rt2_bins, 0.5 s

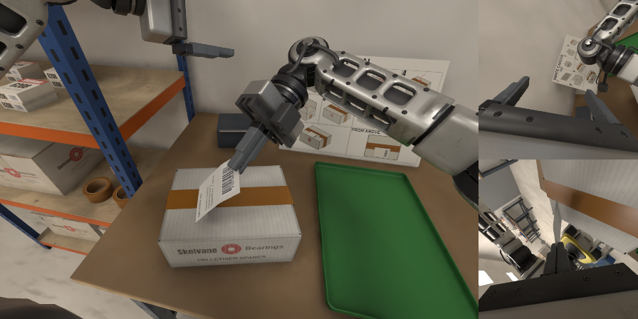R 342 112 211, -77 32 -55, 30 -57 -76, 0. L 477 184 395, 78 -57 -25, -40 -16 -90, 108. Base. Head 20 41. Camera 119 29 430, 71 26 -66, 34 -94 0

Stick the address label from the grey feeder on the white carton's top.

0 125 125 122 128 130 137 255 128 128 128 128 128 128 5 128 128 128 128 128
